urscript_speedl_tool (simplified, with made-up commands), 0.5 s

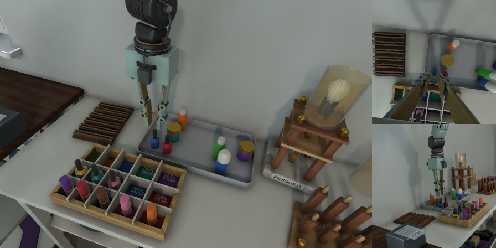R -64 457 519, 0 100 0, 96 0 -29, 27. Base. Camera 589, 6 67 74, 100 -9 0

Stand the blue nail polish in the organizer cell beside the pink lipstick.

speedl(in_tool([0.001, 0.001, 0.083, 0.00, 0.00, 0.00]), a=5)
rq_move(216)
set_base([0.000, 0.000, 0.000])
